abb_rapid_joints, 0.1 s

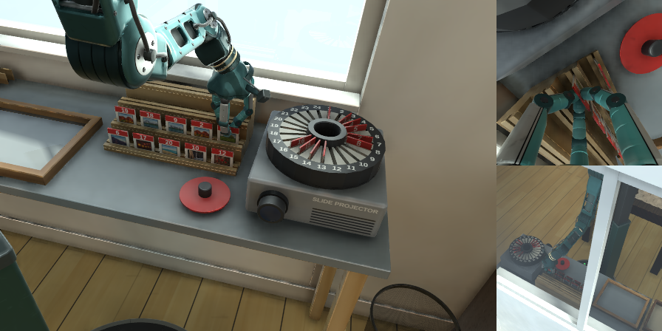R joints -26 6 79 -36 -64 -114, 434 111 86, 0 0 -100, -87 49 0, 0, tips 0 -7 152, 9 5 152, -6 3 152. Torso joints 838. Base. Camera -99 -412 591, 59 50 -63, 69 -72 7
MoveAbsJ [-26.4,5.8,78.7,-36.1,-64.3,-114.0], vmax, fine, tool0;
g_MoveTo 0.0;
Set_thumb [0.0,-6.6,151.5];
Set_index [9.3,5.4,152.3];
Set_middle [-5.8,3.3,151.8];
Set_torso [838.3];
Set_base [0.0,0.0,0.0];

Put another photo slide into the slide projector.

MoveAbsJ [-26.4,5.7,79.3,-35.9,-64.7,-114.4], vmax, fine, tool0;
g_MoveTo 27.5;
Set_thumb [0.0,14.9,136.7];
Set_index [-21.5,-12.7,127.1];
Set_middle [23.3,-13.6,126.7];
Set_base [0.1,0.0,0.0];
